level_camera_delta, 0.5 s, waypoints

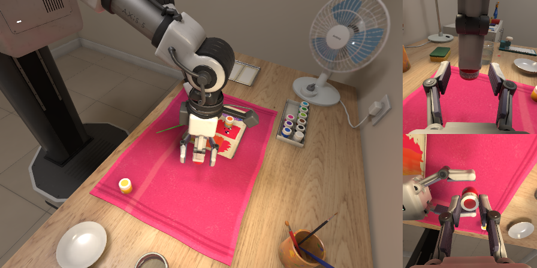R 32 396 312, 0 100 0, -9 0 -100, 28. L 31 433 314, -8 0 -100, -100 0 8, 60. Camera 1301, 7 74 67, 100 -9 0

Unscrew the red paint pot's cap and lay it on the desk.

R500500500500500500472 L500500500500500500457
